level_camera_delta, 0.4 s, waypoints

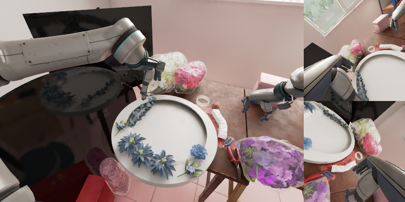R 407 445 397, 19 98 -9, -49 17 85, 56, tips 15 13 122, 21 84 123, 4 85 123, -12 88 120, -28 88 105. L -1 321 416, 0 100 0, -43 0 -90, 93, tips 15 10 122, 21 -103 119, 4 -105 123, -13 -106 119, -28 -102 98. Camera 630, 0 68 73, 100 0 0

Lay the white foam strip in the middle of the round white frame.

R473574550505443500508t500495500i500503500m500502500r500500500l500500500 L500500500500500500500
